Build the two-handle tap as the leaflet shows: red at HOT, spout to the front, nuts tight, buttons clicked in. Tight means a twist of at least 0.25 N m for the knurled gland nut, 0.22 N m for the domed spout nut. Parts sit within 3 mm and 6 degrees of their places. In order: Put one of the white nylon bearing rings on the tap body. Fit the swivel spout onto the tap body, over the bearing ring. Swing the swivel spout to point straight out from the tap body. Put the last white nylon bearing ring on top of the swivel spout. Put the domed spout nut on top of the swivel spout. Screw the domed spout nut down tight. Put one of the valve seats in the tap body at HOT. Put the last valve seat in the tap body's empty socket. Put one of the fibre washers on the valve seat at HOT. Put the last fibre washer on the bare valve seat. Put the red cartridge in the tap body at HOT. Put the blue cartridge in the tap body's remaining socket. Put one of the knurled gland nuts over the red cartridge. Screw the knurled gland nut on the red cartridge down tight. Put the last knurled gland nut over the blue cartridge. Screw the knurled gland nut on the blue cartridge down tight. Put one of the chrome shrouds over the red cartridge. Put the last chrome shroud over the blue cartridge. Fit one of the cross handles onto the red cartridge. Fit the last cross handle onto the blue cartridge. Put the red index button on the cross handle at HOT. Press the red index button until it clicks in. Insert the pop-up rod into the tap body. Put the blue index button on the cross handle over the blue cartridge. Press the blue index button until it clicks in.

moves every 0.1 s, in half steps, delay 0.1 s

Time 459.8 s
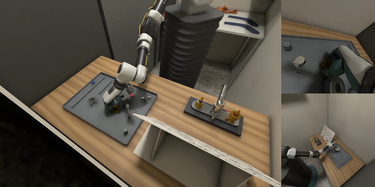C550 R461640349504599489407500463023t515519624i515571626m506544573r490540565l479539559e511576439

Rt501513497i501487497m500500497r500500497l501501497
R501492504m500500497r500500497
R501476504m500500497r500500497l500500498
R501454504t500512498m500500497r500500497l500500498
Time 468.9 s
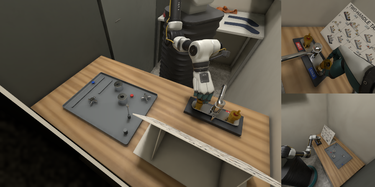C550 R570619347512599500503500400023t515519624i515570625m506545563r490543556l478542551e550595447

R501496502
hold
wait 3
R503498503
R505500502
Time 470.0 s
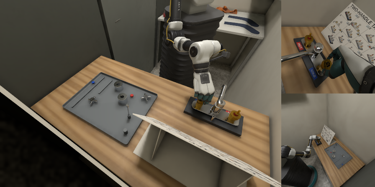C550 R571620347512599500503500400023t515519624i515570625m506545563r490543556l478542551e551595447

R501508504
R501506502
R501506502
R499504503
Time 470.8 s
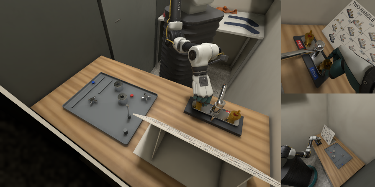C550 R571624347512599500503500400023t515519624i515570625m506545563r490543556l478542551e550595448

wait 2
R501498502t500507499i501495499
Rt500499500i499500500
Rt500498500i500502500
Rt500496500i500504500
Rt500496500i500504500
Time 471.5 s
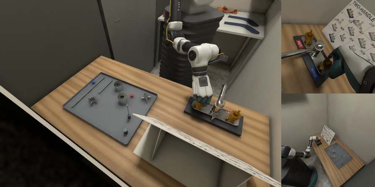C550 R571624347512599500503500400025t515517625i515571626m506545563r490543556l478542551e550596448

R501496502
Rt500501500i500503500m500499505r500498504l500499504
Rm500498507r500499503l500499503
Ri500502500m500498508r500498507l501498505
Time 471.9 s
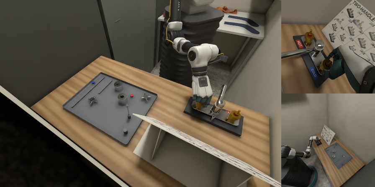C550 R570624347512599500503500400030t515515625i515576626m506544566r490542558l478541553e550596448

Rm500500506r500499504l500500503
R499496503m500501504r500500504l500501503
R497498503r500500502l500500502
R495498504r500500502
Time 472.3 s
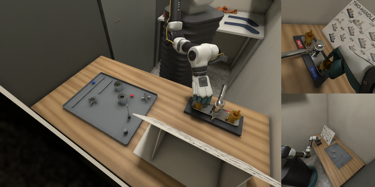C550 R570624347512599500503500400029t515516625i515577626m506543573r490541563l478540556e550595448

Rm500500501r500500502
Rr500500502l501500501
Rr500499501
Rr500499501
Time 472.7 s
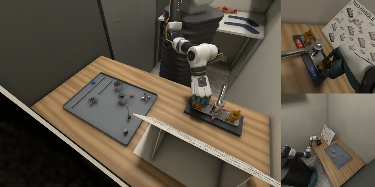C550 R569624347512599500503500400029t515516625i515577626m506544574r490540566l479540559e549596448

Rl500499501
hold
Rt500505500i500495500
hold
Rt500505500i500495500
Rt500499500i500495500
Rt500499500i500494500
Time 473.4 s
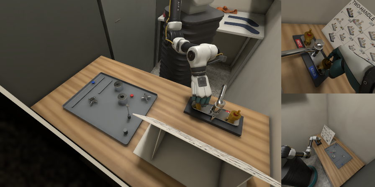C550 R569624347512599500503500400024t515519625i515572626m506544574r490540566l478539559e549596448

Rt500503499i500497499
Rt500510498i500494498m500500498r500500498l501500499
Rt501514498i501491498m500500497r500500497l501500497
Rt501514498i501490498m500500497
Ri501489498m500500497r500500497l501500497
Rm500500497r500500497
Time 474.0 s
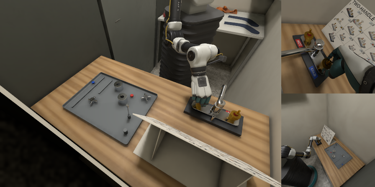C550 R570625347512599501503500400022t515520624i515571625m506544572r490540564l479539557e549596448

Rm500500497r500500497l501501498
Rt501512498m500500497r500500497l500500498
hold
Rm500500497r500501497l500500498
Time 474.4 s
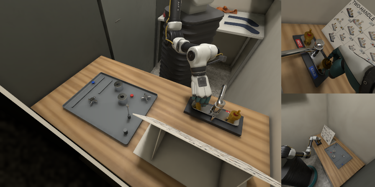C550 R570625347512599500503500400022t515520624i515570625m506544567r490540560l479539554e549596448

hold
Rm500500497
Rm500501498r499501499l500501499
hold
hold
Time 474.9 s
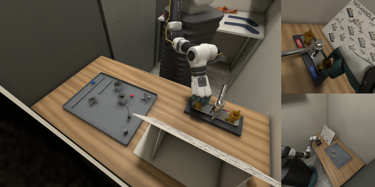C550 R570625347512599500503500400022t515520624i515570625m507544564r490541557l479540552e549596448

Rm500501499r500501499l500501499
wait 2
Rt501506499i501494499m500499502r500499501l500499501
Rt500496500i500504500m500499503r500499503l500499502
Rt498495500i502505500m500499503l501499503
Rt491498500i508503500m500500503r500500503
Rt485503500i515498500l501500502
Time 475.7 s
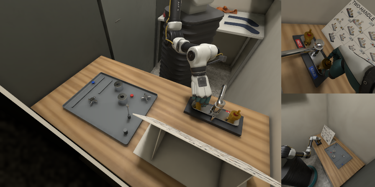C550 R569624347512599500503500400027t515517624i515573625m506544565r490541559l478540553e549596448

Rt482507500i517493500m500500502r500500502
Rt488509500i512491500l500500501
Rt497510500i503490499m500500501l500500501
Rt506513500i495488498m500500501r500500501
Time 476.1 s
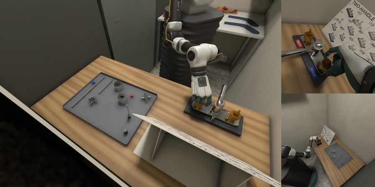C550 R569624347512599500503500400020t496521625i534568626m506544568r490541561l479540555e549596448

Rt509514499i492487497
Rt511509500i493489497m500500501
R501496504t511508500i493490497r500499501l500500501
Rt512507500i492490497
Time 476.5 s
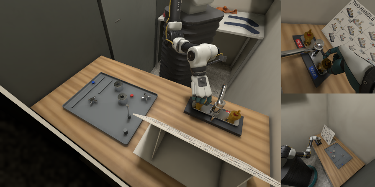C550 R570625347512599500503500400012t497527624i533564625m506544569r490541562l479540556e549596448

Rt513508499i491491496
Rt514508498i491490496m500500501
Rt514509498i491490496
Rt514511498i492489497
